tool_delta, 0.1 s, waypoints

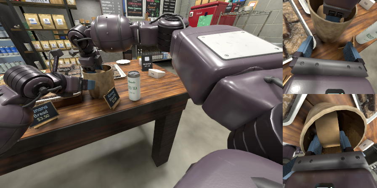R -233 191 504, 3 96 28, 16 -28 95, 52. L -255 196 386, 18 47 87, 98 1 -21, 88. Camera 1341, 0 54 84, 100 0 0

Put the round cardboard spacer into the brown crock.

R500500504501500500510 L500499500500500500500
